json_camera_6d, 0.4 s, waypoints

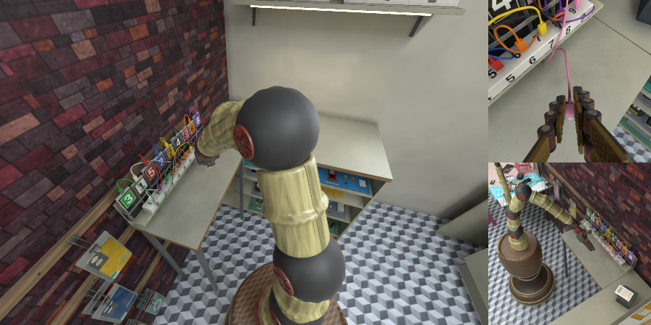R -175 -4 901, -18 18 97, 90 -36 24, 11. Base. Camera 766, 0 -70 -72
{"arm": {"position": [-0.175, -0.004, 0.901], "rotation": [-0.391, -0.915, 0.102, 0.903, -0.359, 0.235], "gripper": 0.011}, "base": [0.000, 0.000, 0.000]}

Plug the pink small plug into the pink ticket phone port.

{"arm": {"position": [-0.204, -0.064, 0.896], "rotation": [-0.311, -0.915, -0.256, 0.816, -0.395, 0.421], "gripper": 0.000}, "base": [0.000, 0.000, 0.001]}
